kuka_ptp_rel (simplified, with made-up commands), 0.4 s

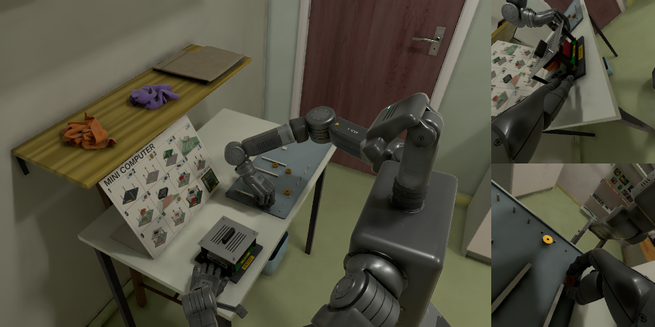R joints 88 30 -103 69 113 -102 -143, 455 -216 19, 0 0 -100, -100 -2 0, 16, tips 14 31 124, 24 62 126, 6 61 125, -10 40 63, -21 39 57. L joints 39 60 -54 114 72 -45 -31, 426 193 -10, 20 0 -98, -35 93 -7, 30, tips 55 -104 74, 27 -144 96, 4 -154 101, -18 -145 97, -40 -123 85. Torso joints 249. Base. Camera 43 653 990, 37 -67 -64, -87 -49 0

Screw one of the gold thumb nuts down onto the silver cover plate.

R: PTP_REL {A1 1.92, A2 0.86, A3 1.34, A4 1.64, A5 0.88, A6 -2.27, A7 1.50}
R: GRIP(1.1)
R: SET_thumb({thumb_x 0.4, thumb_y 1.2, thumb_z -0.3})
R: SET_ring({ring_x 0.1, ring_y -0.1, ring_z -4.0})
R: SET_little({little_x -0.3, little_y 0.1, little_z -2.2})
L: GRIP(15.1)
L: SET_index({index_x -1.0, index_y 1.5, index_z 1.7})
L: SET_middle({middle_x 1.0, middle_y 0.3, middle_z 1.0})
